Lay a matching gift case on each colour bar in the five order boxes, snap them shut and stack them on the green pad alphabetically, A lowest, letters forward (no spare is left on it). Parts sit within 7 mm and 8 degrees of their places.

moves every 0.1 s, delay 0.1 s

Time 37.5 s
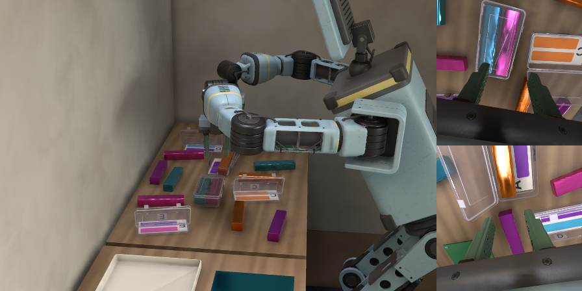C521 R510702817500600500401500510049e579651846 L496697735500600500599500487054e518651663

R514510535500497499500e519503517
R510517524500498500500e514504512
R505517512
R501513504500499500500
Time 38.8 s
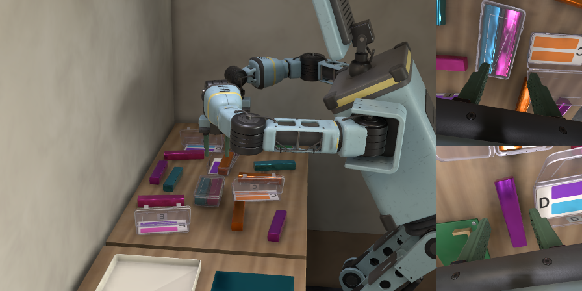C521 R515713834500600500400500505055e590656855 L496697735500600500599500487054e518651663

R500512514
R500507508
R500503504
hold
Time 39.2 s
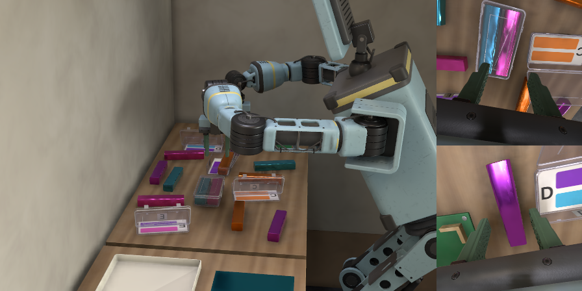C521 R516720842500600500400500505055e591658856 L496697735500600500599500487054e518651663

hold
hold
R500506500
R500512500
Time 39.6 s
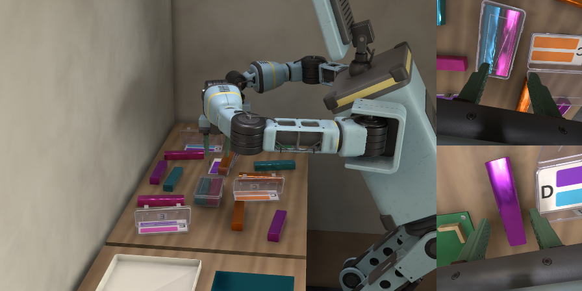C521 R516720842500600500400500505055e591658856 L496697735500600500599500487054e518651663

R500517500
R500517500
R500513500
R500508500
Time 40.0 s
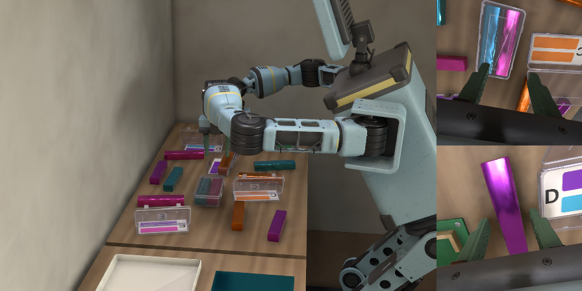C521 R516727842500600500400500505055e591661856 L496697735500600500599500487054e518651663

R500504500
hold
hold
R500500500500499500477
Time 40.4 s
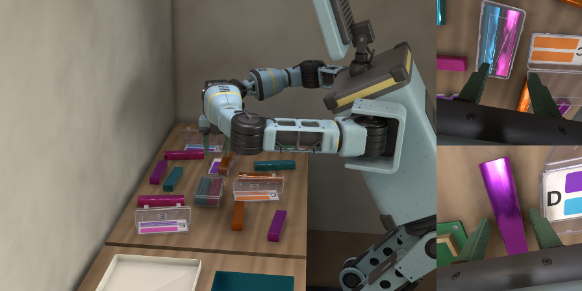C521 R516729842500600500400500505055e591662856 L496697735500600500599500487054e518651663

hold
hold
hold
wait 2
R500493500500501500500
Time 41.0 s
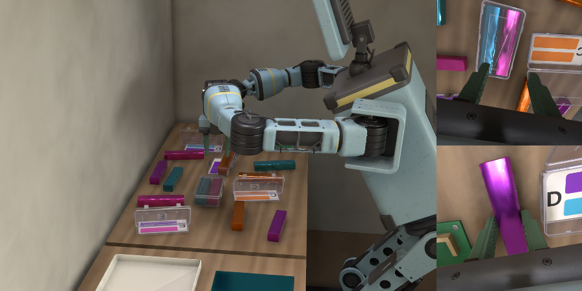C521 R516729842500600500400500504035e591662856 L496697735500600500599500487054e518651663

R500485500
R499471500500503500500 L500500500
R499460498500505500500
R498453491500507500500
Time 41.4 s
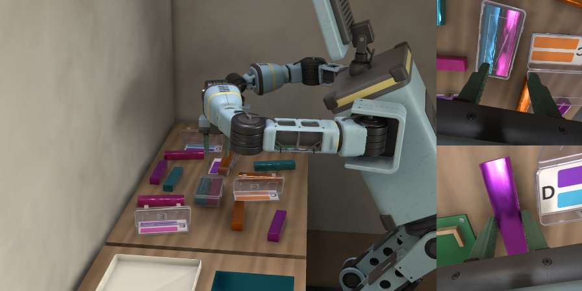C521 R515720842500600500400500508035e591660856 L496697735500600500599500487054e518651663

R496454481500509499500
R492465466500510500500e486481489
R489478455501510500500
R488489448500510500500
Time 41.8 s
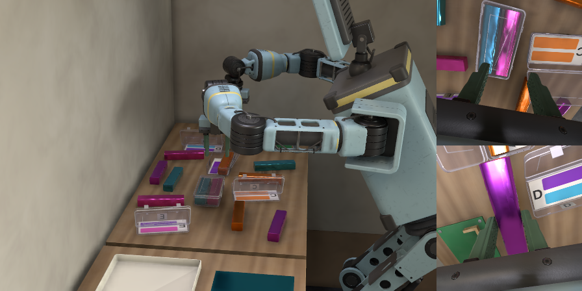C521 R513703831500600500402500521035e588651854 L496697735500600500599500487054e518652663

R488495447500510500500
R488498447500510500500
R488500446500510500500
R488501447500509500500
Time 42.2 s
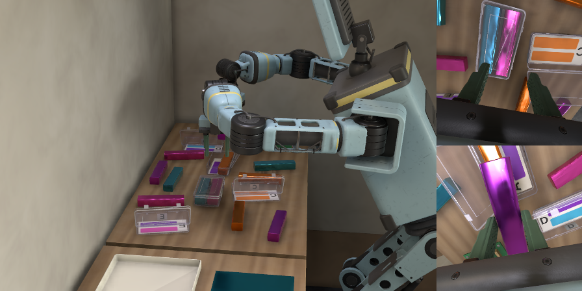C521 R508701808500600500407500536035e578649844 L496697735500600500599500487054e518652663

R488502448500509500500
R489503454500508500500
R491506461500506500500
R494507474500503501500
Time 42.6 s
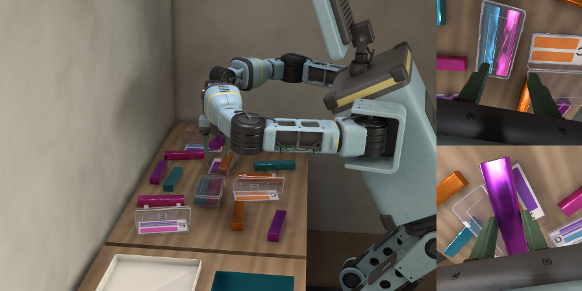C521 R503702789501600500411501546035e568650831 L496697735500600500599500487054e518651663

R497508486500502501500e495501491
R499505495e499498497
hold
hold
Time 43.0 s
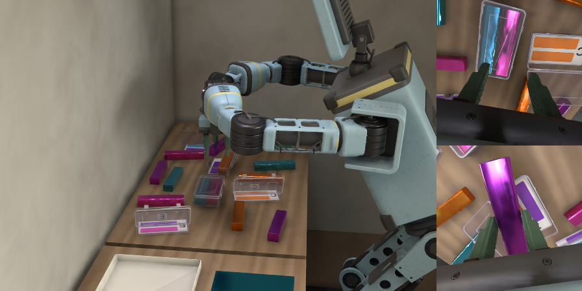C521 R501704782500600500413500550035e565650826 L496697735500600500599500487054e518652663

hold
R499500503499498500500
R498501506499496500500
R496504510498493501500
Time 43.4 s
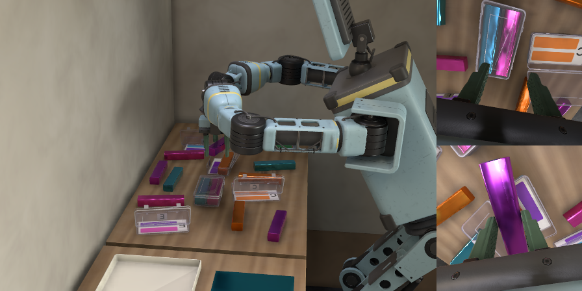C521 R501705782500600500412500548035e565650826 L496697735500600500599500487054e518651663

R494505513498490501500
R494505516497489501500
R494506516497488501500
R494507517497488501500
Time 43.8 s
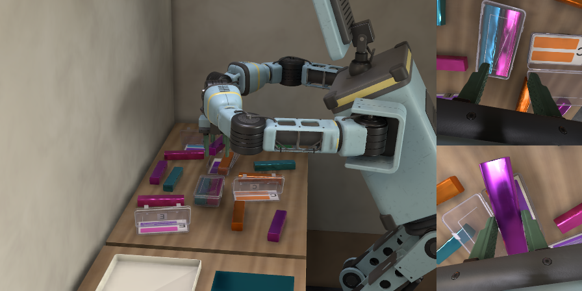C521 R499707787499600497407500537035e566652829 L496697735500600500599500487054e518651663

R494509516497489501500
R495513514498490501500
R496516512498492500500
R498517508499496500500
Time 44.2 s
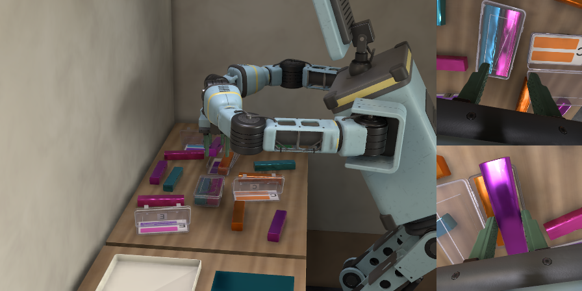C521 R497711794498600492402500520035e567655831 L496697735500600500599500487054e518651663

R500516504
R501515502
R500512502
R501509504
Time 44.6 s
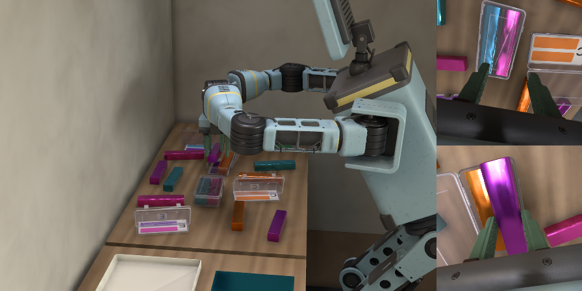C521 R496718797499600491401500517035e568659832 L496697735500600500599500487054e518651663

R501505505
R500504503502500500500
R500505500504500499500
R500508498506500499500
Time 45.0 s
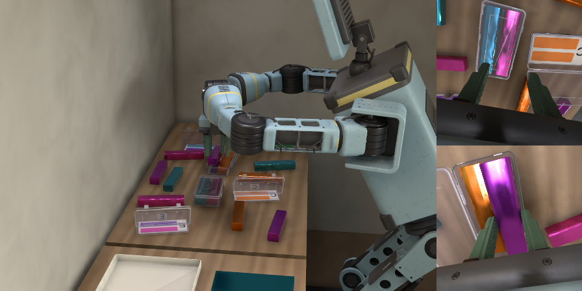C521 R496721798499600492401500517035e568660832 L496697735500600500599500487054e518651663

R499510498506500499500
R500508498
R500506499501500500500
hold
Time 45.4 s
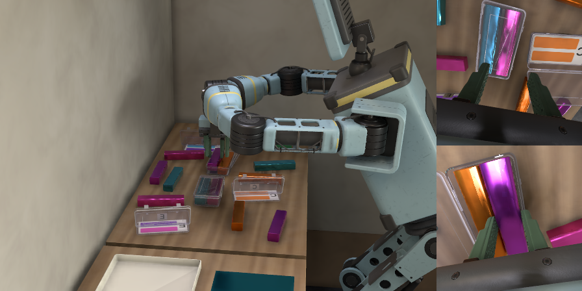C521 R496725797500600499401500517035e566661829 L496697735500600500599500487054e518651663

hold
hold
R500500500500500500504
hold
hold
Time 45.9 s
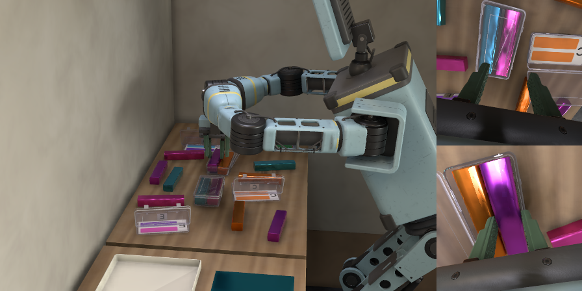C521 R496725797500600500401500517035e566662829 L496697735500600500599500487054e518651663

hold
R500497500
R500490500
R503479499500500500523
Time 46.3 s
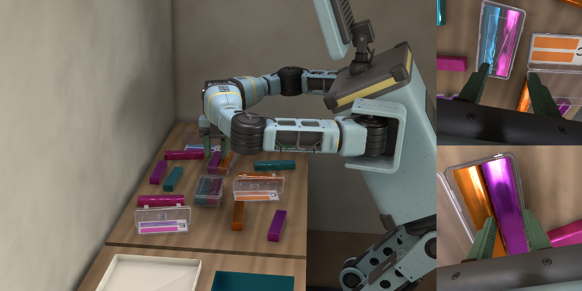C521 R496725797500600500401500517039e566661829 L496697735500600500599500487054e518651663

R508467498
R515458497
R523455496
R532463495
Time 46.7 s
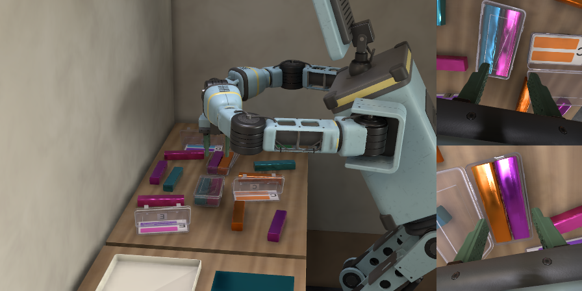C521 R499714797500600500401500517062e568655832 L496697735500600500599500487054e518651663

R539475493
R540491493
R536506494
R526520496e510505512
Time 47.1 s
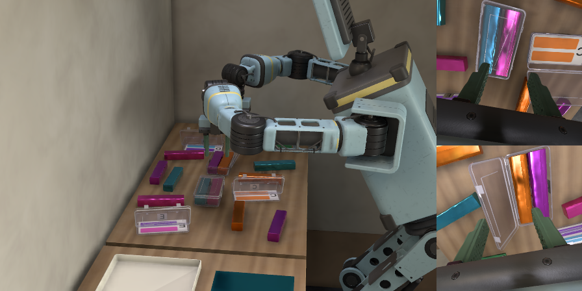C521 R515700794499600500401499517062e576649842 L496697735500600500599500487054e518651663

R512528498e505508506
R497525500e498511499
R484517503
R475505504
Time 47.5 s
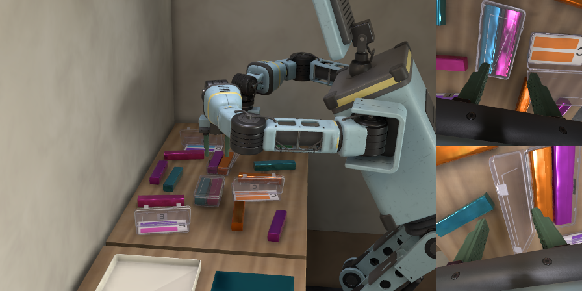C521 R521710793500600500401500517062e578653845 L496697735500600500599500487054e518652663

R471494504
R471491504
R469491505
R467496506
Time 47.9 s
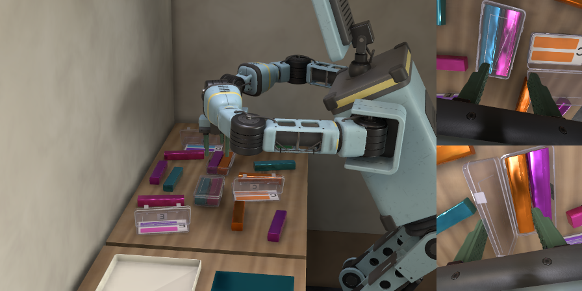C521 R510710795500600500401500517062e573653839 L496697735500600500599500487054e518652663

R467502506
R468510505
R470516505
R474521504
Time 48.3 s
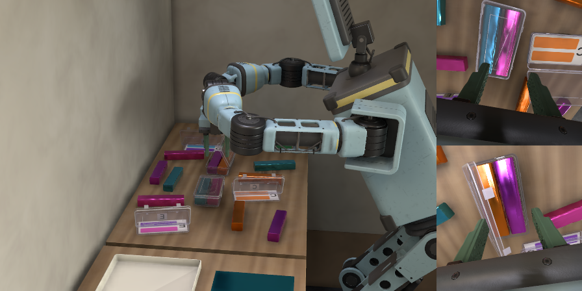C521 R495710797501600499401501517062e566654828 L496697735500600500599500487054e518652663

R479524503
R484523503
R490520502
R495515501
